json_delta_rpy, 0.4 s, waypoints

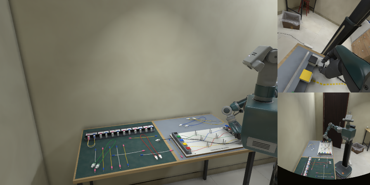R 117 -377 39, -18 -13 -97, -71 71 4, 2, tips 15 36 124, 15 60 126, 6 45 62, -10 43 56, -22 42 51. Base. Camera 89 929 745, 55 -78 -29, -82 -57 -2

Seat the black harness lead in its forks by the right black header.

{"arm": {"position": {"x": -3.0, "y": -3.0, "z": 0.0}, "rotation": {"roll": -0.1, "pitch": 0.6, "yaw": -0.1}, "grip": 0.00, "thumb": {"thumb_x": 3.6, "thumb_y": 17.2, "thumb_z": -6.2}, "index": {"index_x": 3.7, "index_y": -18.8, "index_z": -7.8}, "middle": {"middle_x": 0.0, "middle_y": 0.0, "middle_z": -0.1}, "ring": {"ring_x": -0.1, "ring_y": 0.3, "ring_z": -0.2}, "little": {"little_x": 0.4, "little_y": 0.0, "little_z": 0.0}}, "base": {"forward": 0.0, "left": 0.1, "turn_left": 0.0}}
